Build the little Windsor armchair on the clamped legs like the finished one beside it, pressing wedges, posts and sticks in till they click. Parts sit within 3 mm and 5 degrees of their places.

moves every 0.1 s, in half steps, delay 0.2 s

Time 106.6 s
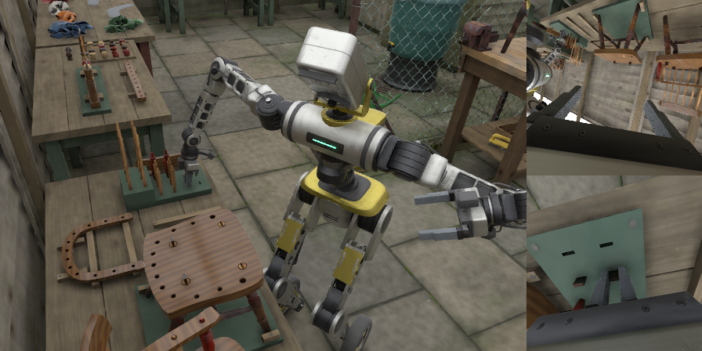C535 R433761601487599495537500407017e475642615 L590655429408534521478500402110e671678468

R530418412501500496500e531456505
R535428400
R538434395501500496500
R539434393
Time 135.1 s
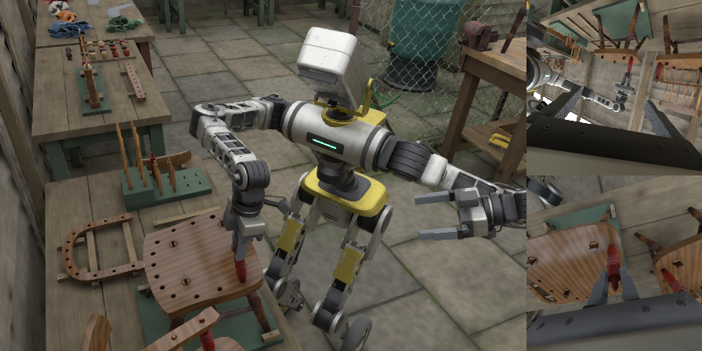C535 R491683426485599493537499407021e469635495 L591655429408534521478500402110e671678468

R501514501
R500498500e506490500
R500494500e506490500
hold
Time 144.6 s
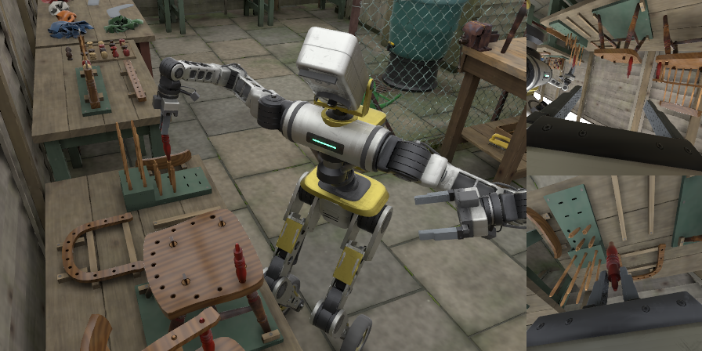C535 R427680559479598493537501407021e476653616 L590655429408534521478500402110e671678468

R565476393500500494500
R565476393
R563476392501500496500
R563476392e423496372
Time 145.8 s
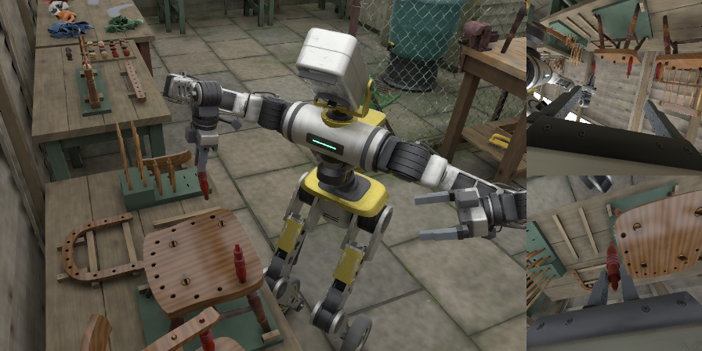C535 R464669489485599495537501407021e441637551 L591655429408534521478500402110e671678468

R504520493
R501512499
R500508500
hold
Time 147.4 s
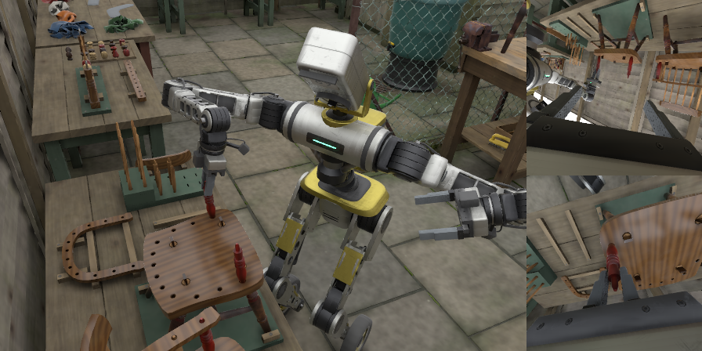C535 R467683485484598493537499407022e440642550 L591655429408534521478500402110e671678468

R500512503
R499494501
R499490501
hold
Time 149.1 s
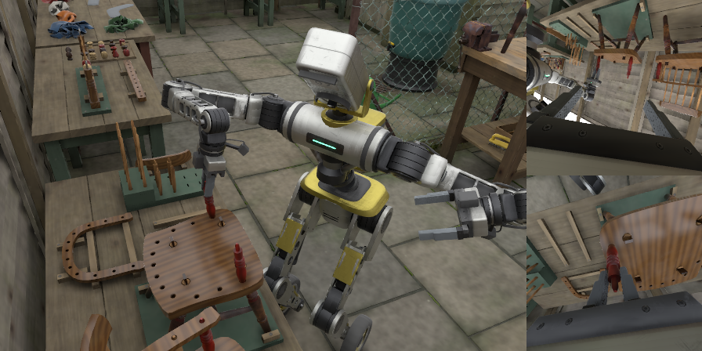C535 R467683485486599494537500407023e440642550 L590655429408534521478500402110e671678468

hold
hold
R499480499
R496450499
R489432509500500503500
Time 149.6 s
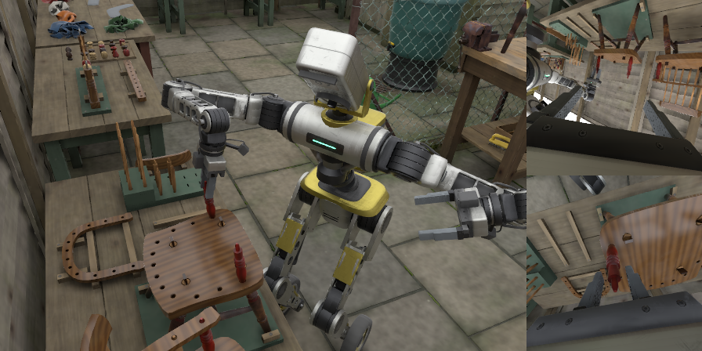C535 R467682485486599494537500407040e440642550 L590655429408534521478500402110e671678468

R479424527499500504500e508464530
R467448557497500506500e507478568
R455486587496500507500e504514602
R449522601497500509500
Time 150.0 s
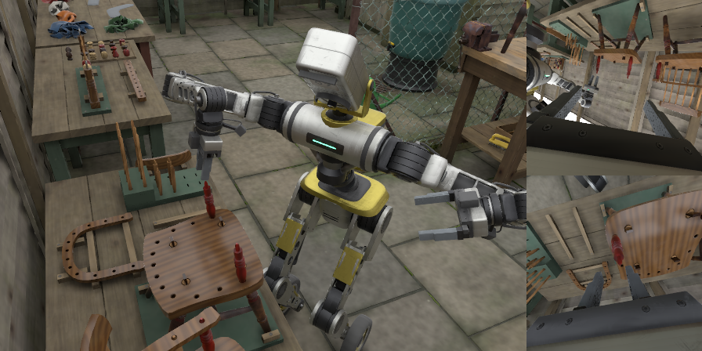C535 R463668492483598493537500407040e442636557 L591655429408534521478500402110e671678468

R451542603499500507497
R455556598499500504500
R456560597500500503500
R456562597500500503500
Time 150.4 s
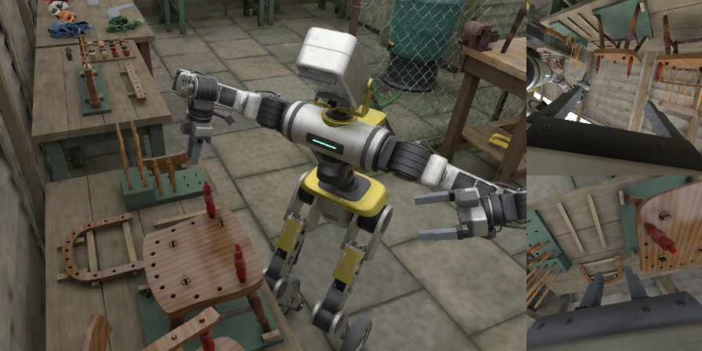C535 R452676514478597490538499407037e447648584 L591655429408534521478500402110e671678468

R456562597499500504497e585566610
R455562598500500506500
R455562595499502504500
R455562595499502504500
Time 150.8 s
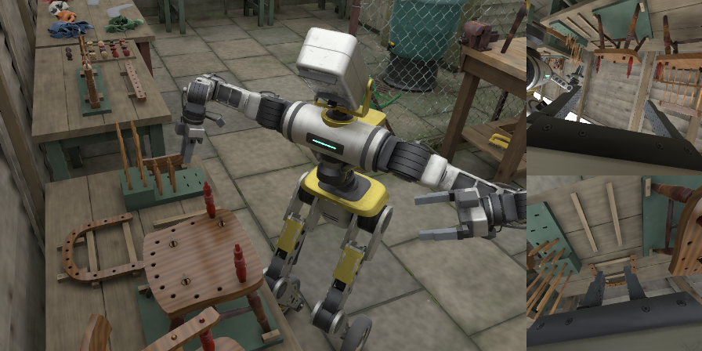C535 R443689536475596489538500407034e466662608 L591655429408534521478500402110e671678468

R456560597e603538552
R456560597501500504500
R456562597500500506500
R456562597499500504500e575520520
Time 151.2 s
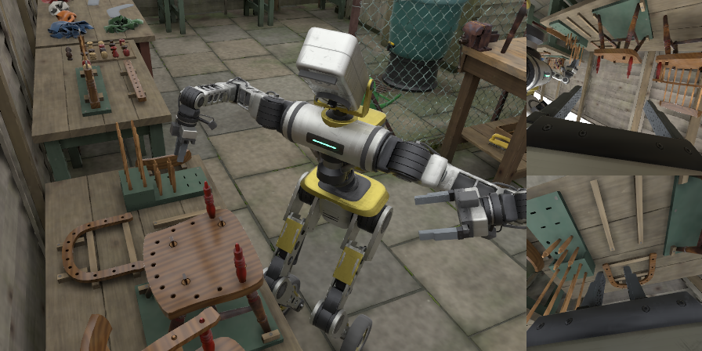C535 R434703557473596489537500407034e489670620 L590655429408534521478500402110e671678468

R455560595499500504500e558520512
R456560591499500504500e543516505
R462556585499500504500e530514501
R470552566e516514498
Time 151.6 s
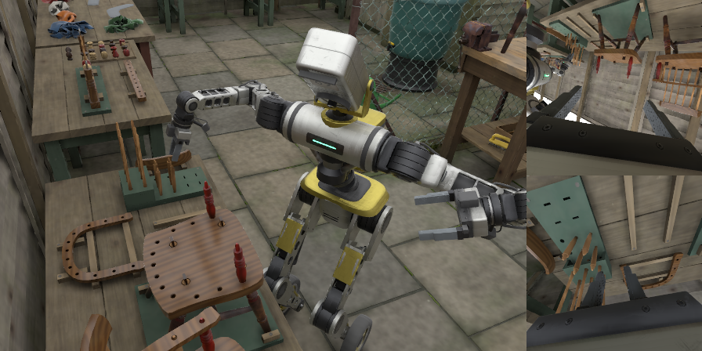C535 R425717578470595487537499407034e502674623 L591655429408534521478500402110e671678468

R479546544e507502501
R488536524501500501500e500490503
R494524509e499486504
R499512501e499484504
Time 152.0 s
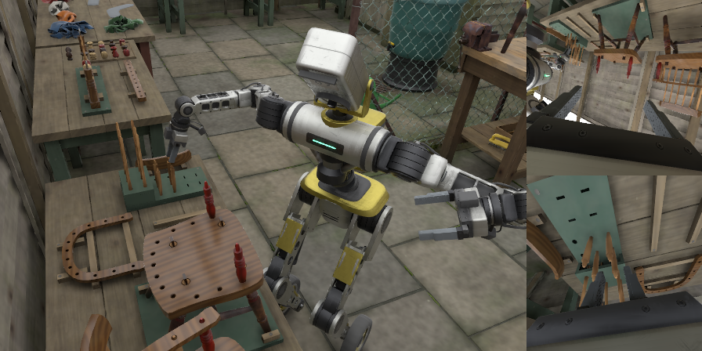C535 R420727589469594487537500407034e504674623 L591655429408534521478500402110e671678468

R500506500e499484504
R500504500e500490503
Re499492501
hold
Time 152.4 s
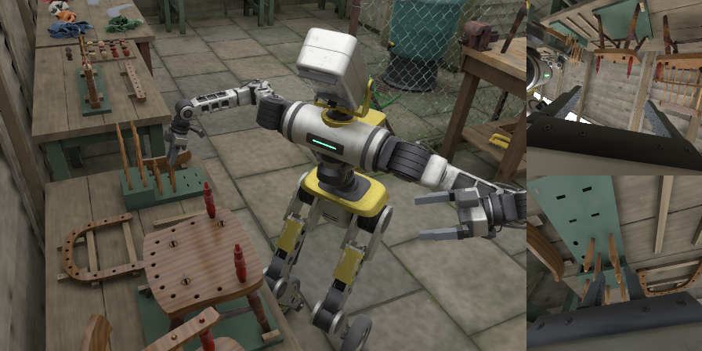C535 R420729590469594487537500407034e504671624 L591655429408534521478500402110e671678468

hold
R499504499
R500522497e499496501
R500542497e494486503
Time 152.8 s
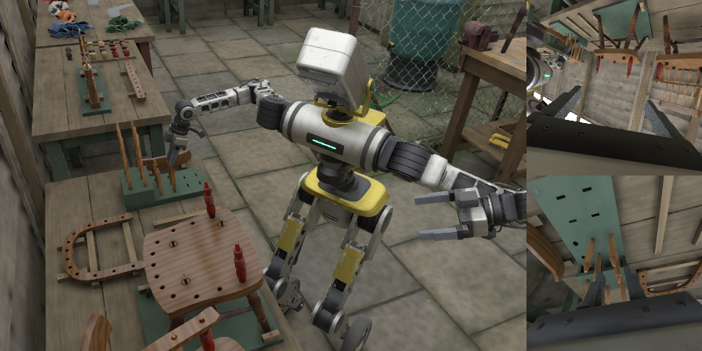C535 R420730590469594487537500407034e504671624 L591655429408534521478500402110e671678468

R501552499e484478502
R500552500499500501500e483480500
R500540500e484486499
R500526500e487490499
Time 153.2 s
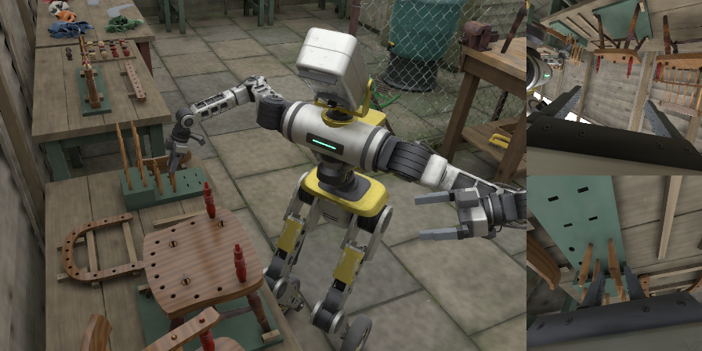C535 R420740589468594487537500407034e501667624 L591655429408534521478500402110e671678468

R500514500e487488499
R501506499e490490499
Re497494500
hold
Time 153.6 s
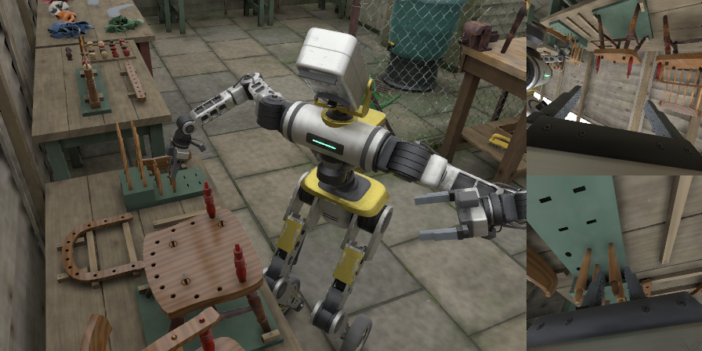C535 R420744589468594487537500407034e498665624 L590655429408534521478500402110e671678468

hold
R500500500500500500466
hold
hold
hold
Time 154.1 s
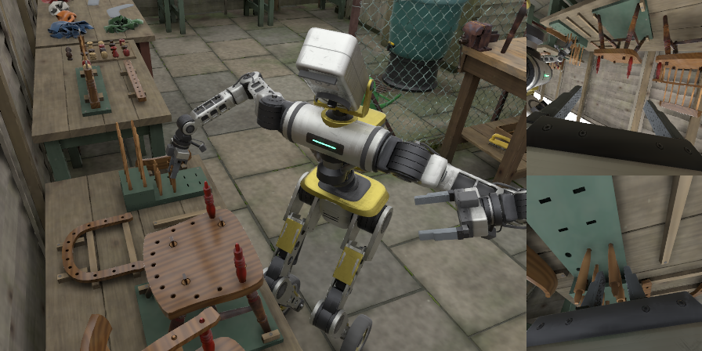C535 R420744589468594487537500407015e498665624 L591655429408534521478500402110e671678468

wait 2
R500472500
R500440497
R502416475501500499500
R506406448e494476500
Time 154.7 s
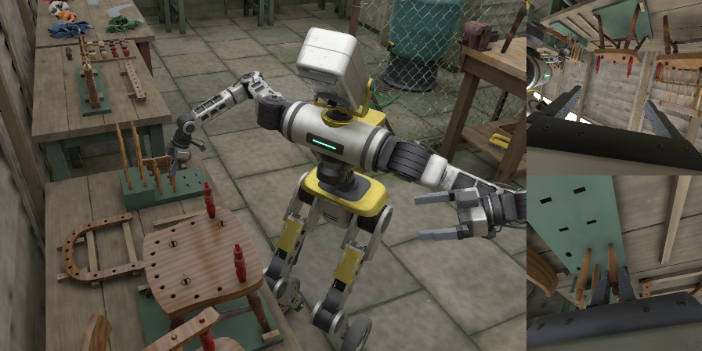C535 R420740589468594487537500407015e500662625 L590655429408534521478500402110e671678468

R510414418503500497500e476482496
R514428399501500496500e453490488
R514436391
R512436389500500497500
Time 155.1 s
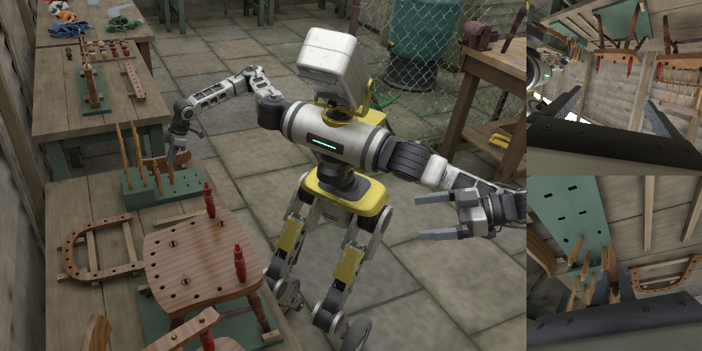C535 R422721575469594488537500407015e494657624 L591655429408534521478500402110e671678468

R514436391501500496500
R515436389
R515436389500498497500
R514436391501500496500
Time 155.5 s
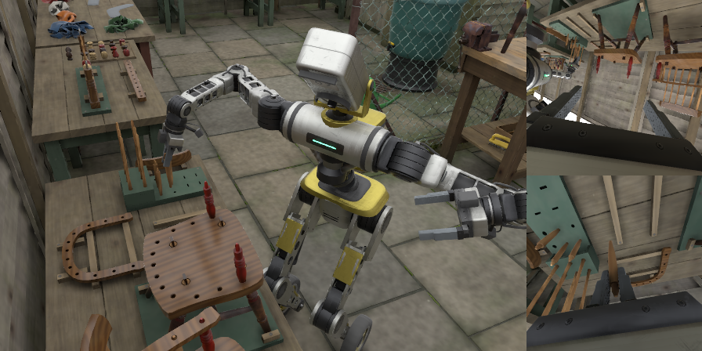C535 R424706551472595489537500407015e476655616 L590655429408534521478500402110e671678468

R512436389501500496500
R512436389500500497500
R515434389500500497500
R515436389500500497500
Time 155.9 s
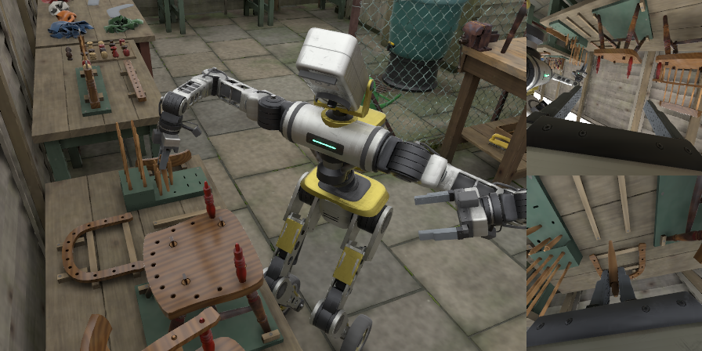C535 R427692527474596490537500407015e455654598 L590655429408534521478500402110e671678468

R517440388500500497500e447474379
R522446385
R529456384501498499500
R536472382
